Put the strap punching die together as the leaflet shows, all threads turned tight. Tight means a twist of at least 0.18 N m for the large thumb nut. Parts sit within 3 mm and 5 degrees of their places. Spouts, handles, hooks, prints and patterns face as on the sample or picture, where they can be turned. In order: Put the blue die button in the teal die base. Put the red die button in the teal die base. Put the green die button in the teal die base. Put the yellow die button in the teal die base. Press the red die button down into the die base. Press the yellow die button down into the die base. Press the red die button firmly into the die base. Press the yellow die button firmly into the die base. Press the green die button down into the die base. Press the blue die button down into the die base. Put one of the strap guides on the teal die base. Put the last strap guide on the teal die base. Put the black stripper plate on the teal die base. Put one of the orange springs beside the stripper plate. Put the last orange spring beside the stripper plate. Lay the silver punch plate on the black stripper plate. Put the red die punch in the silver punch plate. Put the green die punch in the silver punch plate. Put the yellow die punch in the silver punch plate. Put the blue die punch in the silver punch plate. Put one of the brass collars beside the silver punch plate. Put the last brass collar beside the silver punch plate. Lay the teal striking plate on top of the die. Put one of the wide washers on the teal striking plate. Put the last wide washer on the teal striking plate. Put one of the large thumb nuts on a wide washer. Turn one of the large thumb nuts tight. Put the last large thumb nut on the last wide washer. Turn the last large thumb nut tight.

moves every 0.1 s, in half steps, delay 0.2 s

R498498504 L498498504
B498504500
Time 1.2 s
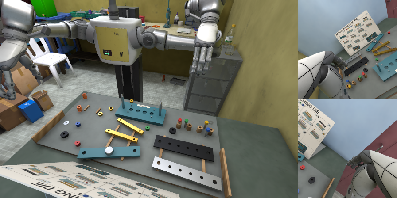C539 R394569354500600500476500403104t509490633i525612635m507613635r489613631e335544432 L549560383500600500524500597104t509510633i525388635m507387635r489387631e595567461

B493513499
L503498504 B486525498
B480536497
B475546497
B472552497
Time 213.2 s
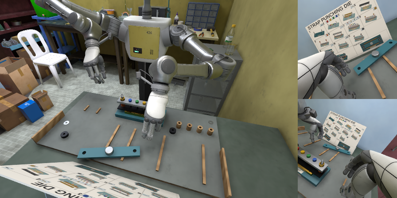C539 R443588401525596492486495401030t515528634i526573635m507574636r489543571e369514477 L499606336489599502510499600049t513482635i525416635m507417635r489457571e587573406

R407496543497496492500 L401520461498486490500
R429504533499496493500 L407520463498488490500
R459516521500498496500 L414518467497490492500
R482518509 L436520472498490495500
R498508504500500500500 L465528481
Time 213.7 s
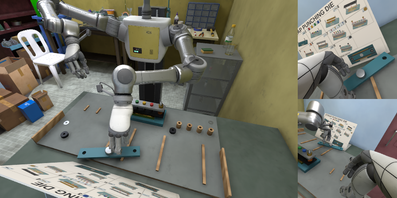C539 R419589411533594491490494401030t515528634i526573635m507574636r489543571e352522506 L473611326498600501498499600049t513482635i525416635m507417635r489457571e552573399

L488524492498498499500
L501512498
hold
hold
hold
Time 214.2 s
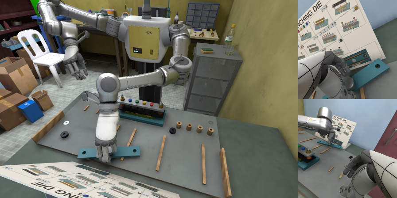C539 R418590412533594491490494401030t515528634i526573635m507574636r489543571e351524508 L465616322500600500494500600049t513482635i525416635m507417635r489457571e537574400

hold
hold
R506498501 L508498502
hold
R506498501 L506500501
hold
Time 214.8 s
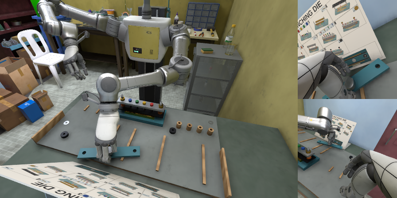C539 R418591412533594491490494401030t515528634i526573635m507574636r489543571e351524508 L465616322500600500495500600049t513482635i525416635m507417635r489457571e537574400

hold
hold
L503506504
L503516504e495506502
L503522504e495508502
L504520502e493508501
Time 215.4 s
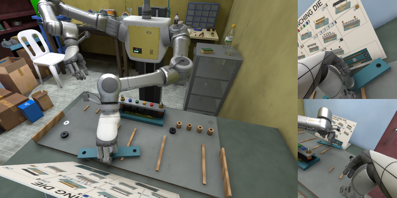C539 R418591412533594491490494401030t515528634i526573635m507574636r489543571e351524507 L466616322500600500494500600049t513482635i525416635m507417635r489457571e538574400

hold
L501502503
hold
hold
hold
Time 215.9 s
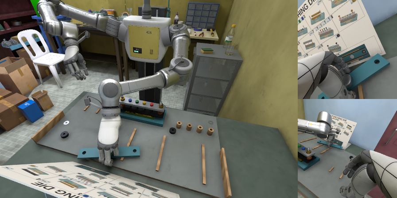C539 R418591412533594491490494401030t515528634i526573635m507574636r489543571e351523507 L466621322500600500495500600049t513482635i525416635m507417635r489457571e538576401

hold
hold
L501496503
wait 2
L504498502
hold
Lt501493500i500503500m500504500
Lt501492500i500505500m500505500
Lt501492500m500505500
Lt500498500i500504500m500505500
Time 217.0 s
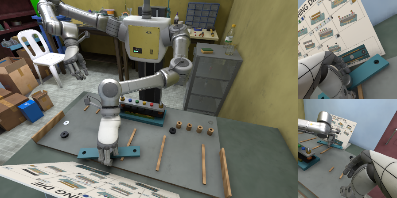C539 R418591412533594491490494401030t515528634i526573635m507574636r489543571e351523507 L466621322500600500495500600048t513481635i525417635m507417635r489457571e538576401

Lt500500499i500504500m500505500
Li500504500m500501500
Li500505500
Lt501492499i500501500m499503499
Lt502481496i499506498m499509497r500500497
Lt503471492i499511497m499513495
L504496502t503470491i499513497m500514495r500500497
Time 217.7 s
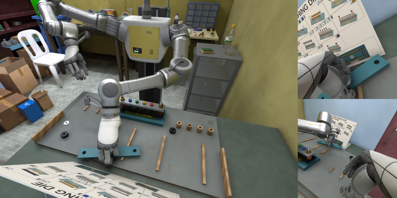C539 R418591412533594491490494401030t515528634i526573635m507574636r489543571e351523507 L466621322500600500494500600037t514477634i525424636m507423635r489457571e538576401

L502492501t503471491r500500497
L507486510t502472492r500500497
L514478526500504500500t502472491r500500497
L526464548500508500500t502472492m499515495r500499497
L538450566500512500500t502472491i498513496r500499497
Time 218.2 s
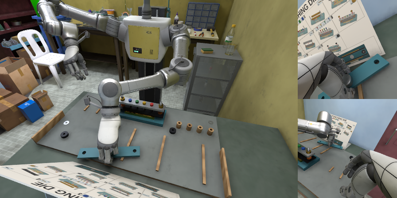C539 R418591411533594491490494401030t515528634i526573635m507574636r489543571e351523507 L466621323500600500494500600034t515474634i526424635m507424635r489457566e539576401

L543436578500514500500t502472491r500499497e581484496
L543434582500514500500t502473491r500499497e580480500
L544438585502514501500t502472491e570484502
L545442583503514499500t502472491r500499499e568480505
L545442583503514499500t502472492r500498499e561480506
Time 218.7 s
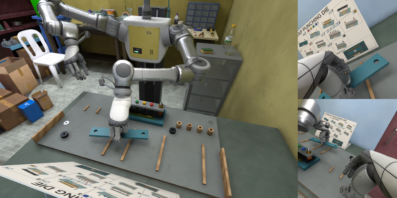C539 R419590412533594491490494401030t515528634i526573635m507574636r489543571e351524508 L474610339500600499505501600034t515474634i525424635m507424636r489455562e558574400

L544440585503514499500t502472491e562476509
L544442585503516499500t502472491e555478510
L543440582503516499500t502472491e552474511
L538450575503512499500t502472491e548474511
L533466562500510500500t502472491e537484511
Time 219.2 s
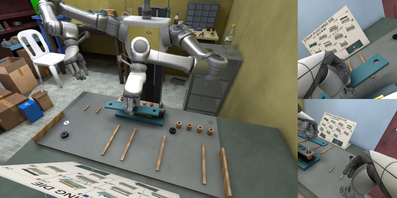C539 R418590412533594491490494401030t515528634i526573635m507574636r489543571e351524508 L486597362500600499518501598034t515474634i525424635m507424636r489453560e576570402

L522486543500508500500t502472491e529494509
L513510524t502472491
L505516509503502499500t502472491
L500506504t502472491
Lt502472491
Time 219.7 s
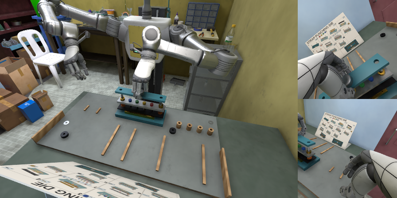C539 R419591412533594491490494401030t515528634i526573635m507574636r489543571e351524507 L493592375500600499526501597034t515474634i525424635m507424636r489453560e586567405

L503492504t502472491
Lt502472491
L501496503t502472491
L501500503499498497500t502472491
L501504503498498495500t502472491m499515494
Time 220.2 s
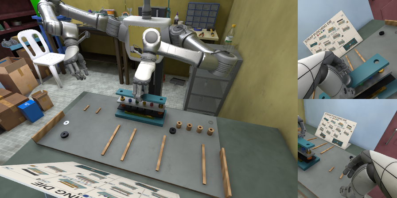C539 R419590412533594491490494401030t515528634i526573635m507574636r489543571e351524508 L493594376500600500527500596034t515474634i525424635m507424636r489453560e586568405

L501504503t502472491
L501504503t502472491
L503504504t502472491
L503502504t502472491
Lt502472491
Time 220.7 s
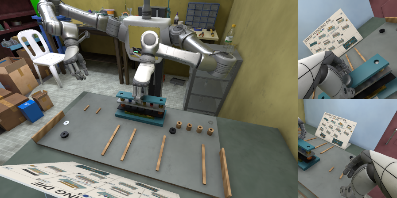C539 R418591411533594491490494401030t515528634i526573635m507574636r489543571e351524508 L493597376502600499526500597034t515474634i525424635m507424635r489453560e585569405

L501498503t502472491
L501498503t501472491
L501498503t501472491
L501498503t501472491
L501498503t501472491
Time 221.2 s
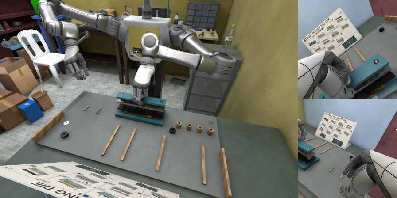C539 R418591412533594491490494401030t515528634i526573635m507574636r489543571e351524508 L493598376502600499526500597034t515474634i525424635m507424635r489453560e585570405

L501498503t501472491
L501498503t501472491
L501500503t501472491
Lt501472491
Lt501472491
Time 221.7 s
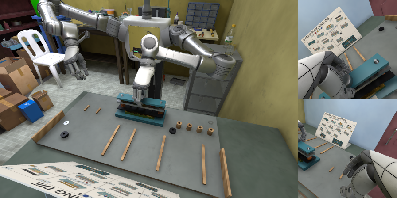C539 R418591411533594491490494401030t515528634i526573635m507574636r489543571e351524508 L493600376502600499526500597034t515474634i525424635m507424635r489453560e585571405

Lt501472491
Lt501472491
Lt501472491
Rt500499501i500502501m499499499 Lt501473491
Rt498491502i498512503m499490494 Lt501473491
Rt496478502i496525502m498476475 Lt501472491
Rt495468499i495530499m499475458 Lt501472491
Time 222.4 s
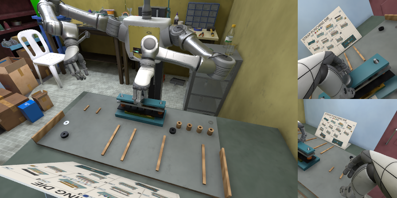C539 R418591411533594491490494401030t515528634i526574635m507574635r489543571e351524508 L493601376502600499526500597034t515474634i525424635m507424635r489453560e585572405

Rt495471497i494527496m499487457 Lt501473492
Rm500496474 Lt501473492
Ri496507498m501500487 Lt501473492
Rm501499494 Lt501472491
Ri498500500 Lt501472491
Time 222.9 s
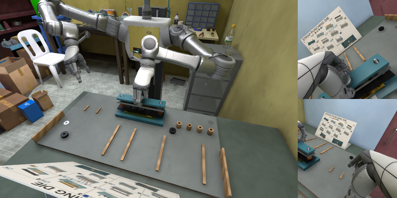C539 R418591412533594491490494401071t509492634i519611635m506548587r489543571e351524508 L493601376502600499526500597034t515474634i525424635m507424635r489453560e585572405

Rt500501501i499498501 Lt500474492i499512497m499514494
R500500496t501506501i499491501 L503498504t500487497i499506499m500507498
R499506484500498504500t502510501i500488501 Lt500501500i499500500m500500501
R496514471501498507500t502510500i500488500 L502496501i500499500m500499500
R492520461500498509500t501507500i500490499
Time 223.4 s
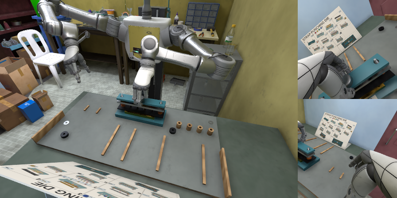C539 R418591411533594491490494401071t509491633i516609635m506547581r489543571e351524507 L493601376502600499526500597034t514474634i525424635m507424635r489453560e586572405

R491524454500498509500i500490496e514502447 L502494501t500500499i500499500m500499499
R490528447499498511500t500502499i500490493 L501488503t500501500i500498500m500498500
R489530444499498511500t501506499i500490490 L505476503t499505500i500495500m500495500r500501501
R489532442499498511500t502509496i500490492 L513462501501500503500t499506500i500493500m500494500r500502505
R488530439500498513500t502510493i501490495 L536460499502502505500t499504500i500495500r500503507
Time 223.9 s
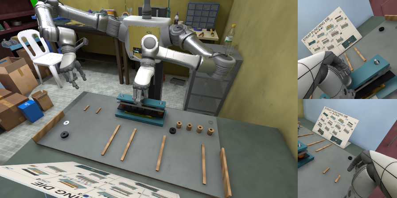C539 R416597400526596492493494400051t511502634i516590632m506547581r489543571e354524496 L493599376502600499526500597039t514477634i525422635m507422636r489453560e585571405

R490530440500498513500t502510490i500496498 L568472496503504508500i500499500r500503507
R490530440499498513500t502510492i500497500 L596484494502506510500r500501506
R490530440499498513500t502510494i500498500e528516440 L607488493502506514500r500500504e620488569
R488530441499498513500t501506499i500499500 L614490491504506515500r500500503
R488530441499498513500t499499503i500496499m500500498r500500499 L615490490504506515500
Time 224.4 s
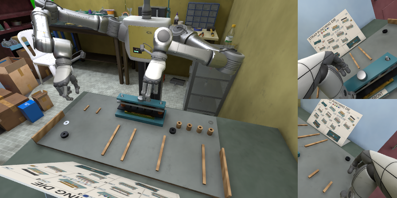C539 R412606383516599494496495400030t514517624i517578623m506547581r489543571e359529480 L505592375497600500528501596050t513482634i525417635m507416636r489457568e600567412

R487532443500498513500t499495501i500499500m500500499r501500500 L612492491502508514500
R488530446499498511500t500499498 L612492491502508514500
R489528453499500511500t501502497m500500501r500500501 L614492491503506512500
R491524463498500508500t501504499 L612490492503506512500
R492524474499500506500t501505500 L612490492504506515500
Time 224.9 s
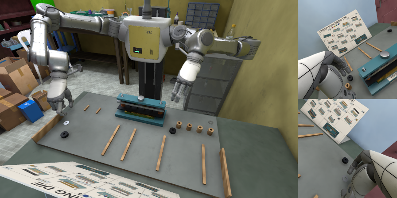C539 R409615367505600495499495400026t514519623i517575623m507547579r490543571e366535467 L535590372484599503535503594050t513482634i525417635m507416636r489457571e629559438

R493524486498500504500t500502500i500497499r500500499 L610492492504506515500
R496516494t500505499i501494498m500500497r500500497 L605490492502506514500
Rt500501500i500500501m500500501r500501500 L596490492501506512500
Rt500501500i499502501m500500501r500500501 L572498496501504507500
Ri499503501 L542514500502502505500
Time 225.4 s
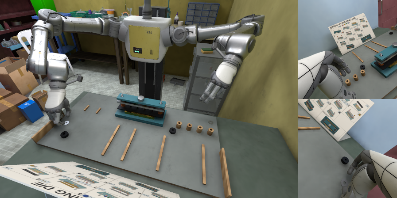C539 R407621361501600495499495400020t515524622i518573623m507547580r489543571e370540461 L565588370471595508540505592050t513482634i525417635m507416636r489457571e639537463

Ri500501500 L519516502
L505508503
hold
hold
hold
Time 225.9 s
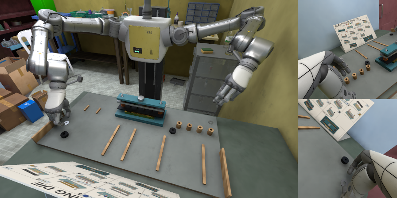C539 R407621360500600495499495400020t516525622i517575624m507547580r489543572e370540461 L576590369467594509541506591050t513482634i525417635m507416636r489457571e639532467

hold
L498498504
R496500505 L496498505
hold
L496496505
hold
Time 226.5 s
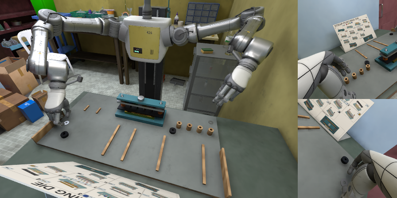C539 R407622361500600495499495400020t516525622i517575624m507547580r489543572e370540461 L575591369467594509541506591050t513482634i525417635m507416636r489457571e639532467

R499498502
hold
R499504502
R498512504
R498516504
R499514502
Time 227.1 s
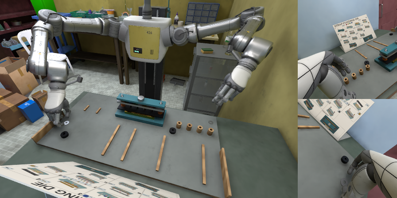C539 R407622361500600495499495400020t516525622i517575624m507547580r489543572e370540461 L575590369467594509541506591050t513482634i525417635m507416636r489457571e639532467

hold
hold
Rt500501501i500498500
Rt501504501i501495500
hold
Rt501505500i501495500
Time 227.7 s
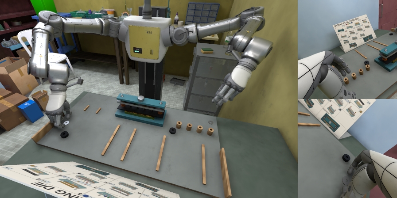C539 R407625361500600495499495400020t516525622i517575624m507547580r489543572e370541460 L575590369467594509541506591050t513482634i525417635m507416636r489457571e639532467

Rt501505500i500495500
Rt501505500i500495500
Rt501505500i500495500
Rt501505500i501495500
Rt501505500i501495500
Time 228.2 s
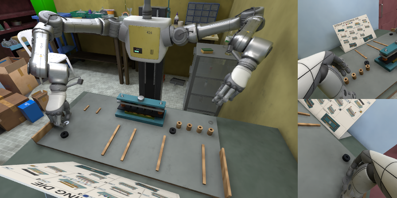C539 R407625361501600495499495400011t516530622i518568624m507547580r489543572e370541460 L575590369467594509541506591050t513482634i525417635m507416636r489457571e639532467

Rt500501500i500497500
Rt500503499i500497498m500500499r500500499
Rt501506498i501494497m500500497r500500497
Rt501508497i502492495m500500496
R500494504t501508498r500500497
